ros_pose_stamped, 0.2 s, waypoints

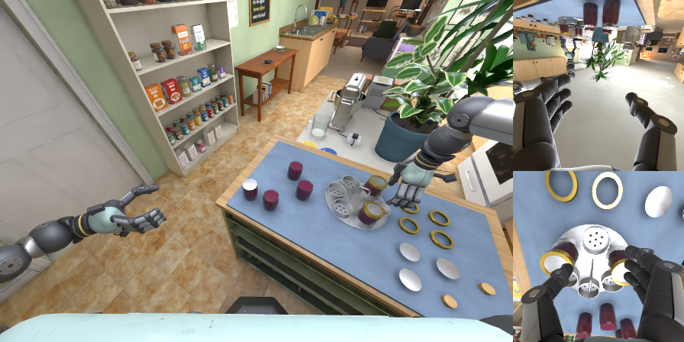R 492 -494 1035, -1 0 -100, -95 30 1, 79, tips 0 -49 145, 23 47 147, 0 47 147, -23 47 147. L 394 298 1117, 45 -89 -2, 90 45 1, 84, tips 0 52 145, 23 -49 147, 0 -50 147, -23 -49 147. Base. Camera 132 1 1543, 67 1 -74, 1 -100 0
right_pose: {position: {x: 0.4917, y: -0.4941, z: 1.0348}, orientation: {x: 0.593, y: -0.805, z: -0.004, w: 0.005}}
right_gripper: {position: 0.0786}
right_thumb: {thumb_x: 0.0000, thumb_y: -0.0489, thumb_z: 0.1452}
right_index: {index_x: 0.0230, index_y: 0.0475, index_z: 0.1466}
right_middle: {middle_x: 0.0000, middle_y: 0.0475, middle_z: 0.1469}
right_ring: {ring_x: -0.0230, ring_y: 0.0475, ring_z: 0.1465}
left_pose: {position: {x: 0.3938, y: 0.2975, z: 1.1166}, orientation: {x: 0.378, y: 0.607, z: -0.366, w: 0.596}}
left_gripper: {position: 0.0837}
left_thumb: {thumb_x: 0.0000, thumb_y: 0.0515, thumb_z: 0.1450}
left_index: {index_x: 0.0230, index_y: -0.0494, index_z: 0.1468}
left_middle: {middle_x: 0.0000, middle_y: -0.0499, middle_z: 0.1467}
left_ring: {ring_x: -0.0230, ring_y: -0.0494, ring_z: 0.1469}
base: {forward: 0.0000, left: 0.0000, turn_left: 0.000}

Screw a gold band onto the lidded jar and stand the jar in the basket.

right_pose: {position: {x: 0.4889, y: -0.5472, z: 1.0343}, orientation: {x: 0.648, y: -0.762, z: -0.004, w: 0.005}}
right_gripper: {position: 0.0797}
right_thumb: {thumb_x: 0.0000, thumb_y: -0.0493, thumb_z: 0.1451}
right_index: {index_x: 0.0230, index_y: 0.0478, index_z: 0.1466}
right_middle: {middle_x: 0.0000, middle_y: 0.0478, middle_z: 0.1468}
right_ring: {ring_x: -0.0230, ring_y: 0.0478, ring_z: 0.1465}
left_pose: {position: {x: 0.3940, y: 0.2975, z: 1.1159}, orientation: {x: 0.378, y: 0.603, z: -0.370, w: 0.597}}
left_gripper: {position: 0.0839}
left_thumb: {thumb_x: 0.0000, thumb_y: 0.0519, thumb_z: 0.1450}
left_index: {index_x: 0.0230, index_y: -0.0501, index_z: 0.1467}
left_middle: {middle_x: 0.0000, middle_y: -0.0502, middle_z: 0.1466}
left_ring: {ring_x: -0.0230, ring_y: -0.0498, ring_z: 0.1469}
base: {forward: -0.0003, left: -0.0006, turn_left: 0.000}
